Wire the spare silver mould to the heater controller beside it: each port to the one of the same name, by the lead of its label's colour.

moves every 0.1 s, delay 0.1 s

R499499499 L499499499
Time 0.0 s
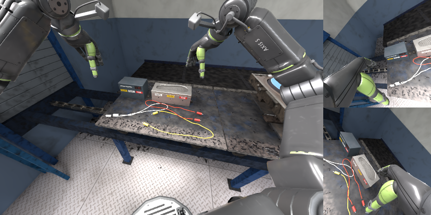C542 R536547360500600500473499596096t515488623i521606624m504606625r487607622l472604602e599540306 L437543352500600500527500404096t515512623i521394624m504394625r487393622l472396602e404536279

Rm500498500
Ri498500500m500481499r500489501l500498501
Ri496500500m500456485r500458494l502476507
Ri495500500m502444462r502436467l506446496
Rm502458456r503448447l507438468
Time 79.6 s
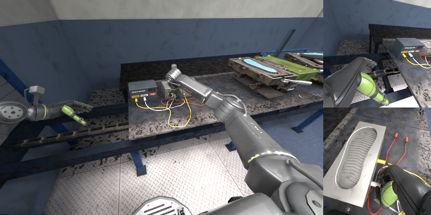C542 R518610398456582537590542514001t515535606i518557608m506545563r490543556l478542551e567572321 L412593337566574514530491405096t515512623i521394624m504397625r488395622l472396602e376583237

Lm502543453r502554450l507563471
Li498500500m502518464r503528451l505542452
Ll502514460
Lm501501494l500500484
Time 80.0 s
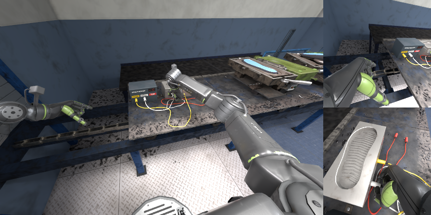C542 R518610398456582537590542514001t515535606i518557608m506545563r490543556l478542551e567572321 L412593337566574514530491405072t515512623i516396624m505454585r489459584l478457590e376583237

Lr500499497l501500498
R499500503 L503500502t500489501i500511501r500499498l501500497
R501500500 L507500504
R501500499t503513494i503486492 L515500507500501501500t500487501i500513500
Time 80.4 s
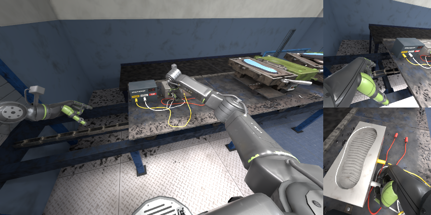C542 R518610398456582537590542514001t515535606i518557608m506545563r490543556l478542551e567572321 L412593337566574514530491405068t515510624i516397625m507456575r490460567l479462562e376583237

R501500499t499500500i500499500 L523500510501501502500t500490496i499513489
R502498499t500498500i500502500 L531500513501501502500t500488490i500514484
R503496498t500496500i500504500 L537500516501501503500t501487483i501511484
R505492495501498500500t500494499i499507499m500499503r500499502l500499501 L540500517501502503500t501491486i502510492
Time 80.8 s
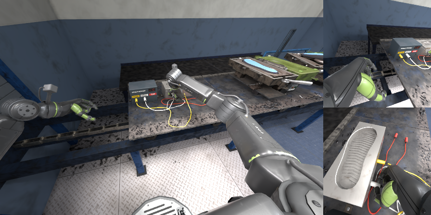C542 R518610397456582537590542514002t515534607i518558609m506545563r490543556l478542551e568572321 L419593340565575513529492405044t515495623i515416620m507456575r490460566l479461559e379584243

R506487491502496500500t501494500i499507499m500499507r500497503l501497503 L541500517501502503500t501489491i502510497
R505484488503491500500t502498500i500504499m500498507r500498506l501499504 L541500517501501503500t500489497i501511500
R502484485504485500500t502501501i500501500m500500506r500499504l501499503 L540500517501501503500t501490499i500505500
R499486483506480500500t501502500i500499500m500500505r500500503l501500506 L540500516501502503500t501493500i500502500
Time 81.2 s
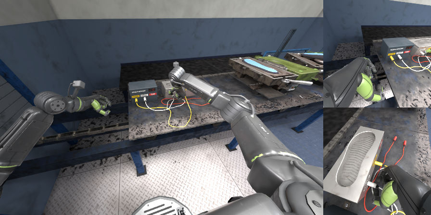C542 R520604393453581536588541522012t516528606i518565608m506543569r490540559l478540553e574571319 L438594348562578513526495404021t517479607i517431608m507456575r490460566l479461559e386586255

R495488482508476501500r500500502e528506488 L540500517t500498498i501505497m500500499r500500499
R493490482509474501500r500500502e527506487 L540500517501501502500t499503500i500502500m499500500r500500501
R493490482509473500500m500500501r500500502 L540500517501501503500t500499500
R493489482508473500500r500500502 L540500516501502503500r500500501
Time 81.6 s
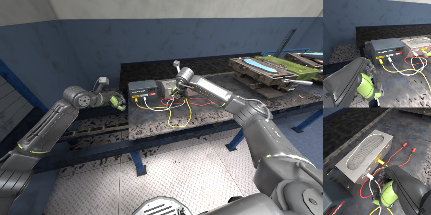C542 R517599385442577527575537554009t517529606i518565608m506543573r490540563l479539559e586572315 L455594356559580512524497403013t517474606i518436606m506456574r490460565l479461559e396587267

R493489483508473501500r500500502 L540501517501502503500t501490497i502509496m500500498r500500498l500499499
R492489483509473501500r500500502 L537501516501501503500t500498500i500501500m501500500r500500499l500499500
R492489483509473501500 L534500514501501502500
R492490482509473501500 L526500511501501501500i499495502m500500501r500500501l500500501e518495513
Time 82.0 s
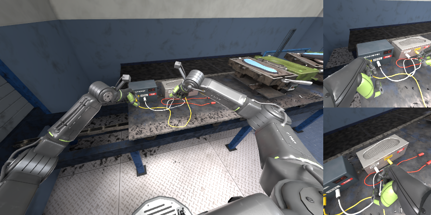C542 R513594377434574512547528584009t517530606i518565608m506543574r490540565l479539559e596572309 L471595363556582511522499402005t517468605i519440606m506456573r490460565l479461559e408585277

R492489483509473501500 L517500508501500501500e511494509
R492489484508475500500 L509500504i500499500
R493491486507478500500
R495493489506482501500 L501500500
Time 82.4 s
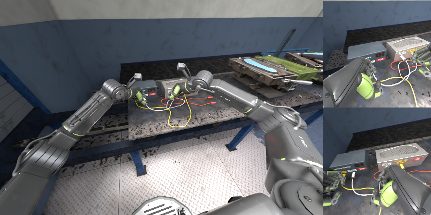C542 R510590370432573497514517598009t517530606i518565608m506543574r490540566l479539559e601571305 L479595367555583512521500402010t517471607i518435608m506456574r490460566l479461560e414583281

R497495493504488501500
R499497496502494500500
hold
R500500500500499500500
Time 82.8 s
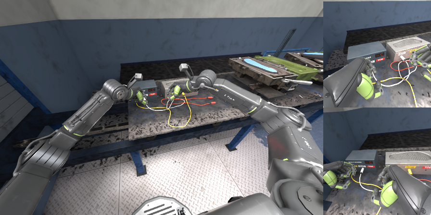C542 R508587365434574488491509599009t517530606i518565608m506543574r490540566l479540559e603570304 L480595367555583512521500402010t517471607i518435608m506456574r490460566l479461560e414583281

hold
hold
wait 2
L501500502
hold
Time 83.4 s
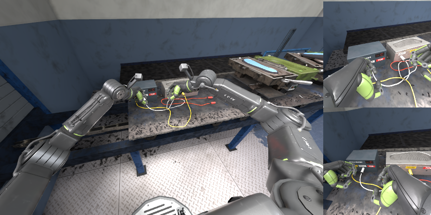C542 R507587365434574487490509599009t517530606i518565608m506543574r490540566l479540559e603571304 L480595367555583512521500402010t517471607i518435608m506456574r490460566l479461560e414583281

L501500501
hold
hold
B500498500
B500493500
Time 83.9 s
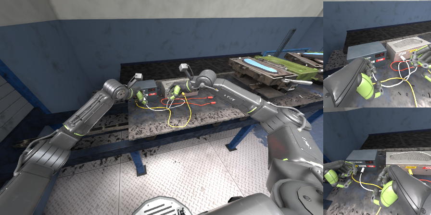C542 R507587365434574487490509599009t517530606i518565608m506543574r490540566l479540559e603571304 L480595367555583512521500402010t517471607i518435608m506456574r490460566l479461560e414583282

B500485500
B500476500
B500467500
B500460500
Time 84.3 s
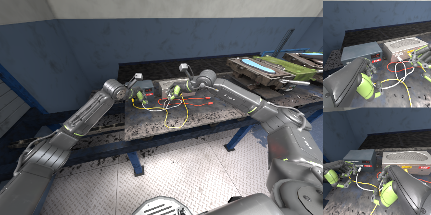C542 R508587364434574487490509599009t517530606i518565608m506543574r490540566l479540559e602570303 L480595367555583512521500402010t517471607i518435608m506456574r490460566l479461560e413583281

B500454500
B499449499
B499445499
B499442500
